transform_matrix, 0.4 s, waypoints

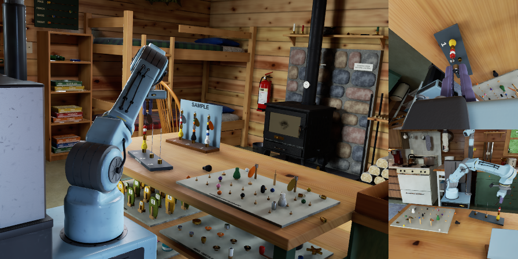R 526 436 181, 0 -2 -100, 91 -42 0, 11. Base. Camera -427 -871 432, 67 72 -19, 74 -67 6
matrix: 0.425 0.905 -0.004 0.526 0.905 -0.425 -0.017 0.436 -0.017 0.003 -1.000 0.181; gripper: 0.011
base: 0.000 0.000 0.000

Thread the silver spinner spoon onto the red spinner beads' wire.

matrix: 0.409 0.912 -0.004 0.518 0.912 -0.409 -0.017 0.436 -0.017 0.003 -1.000 0.170; gripper: 0.008
